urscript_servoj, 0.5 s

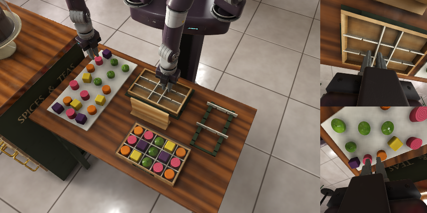R joints 42 29 30 122 -47 0 -55, 256 -367 115, -1 0 -100, 87 -49 -1, 16. L joints -35 29 50 92 1 9 23, 323 4 67, 1 -1 -100, -19 -98 0, 16. Torso joints 774. Base. Camera 952 122 939, -51 -12 -85, -24 97 0
servoj([0.7327, 0.5006, 0.5159, 2.1272, -0.8217, 0.0044, -0.9664]) # right
rq_move(211) # right
servoj([-0.6080, 0.5067, 0.8709, 1.6001, 0.0165, 0.1543, 0.3955]) # left
rq_move(211) # left
set_torso([0.774])
set_base([0.000, 0.000, 0.0000])

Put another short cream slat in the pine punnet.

servoj([0.7427, 0.5042, 0.5312, 2.0994, -0.8270, 0.0114, -0.9710]) # right
servoj([-0.4259, 0.4229, 0.9477, 1.6574, 0.0394, 0.1045, 0.5378]) # left
rq_move(200) # left
set_base([0.000, 0.000, -0.0002])
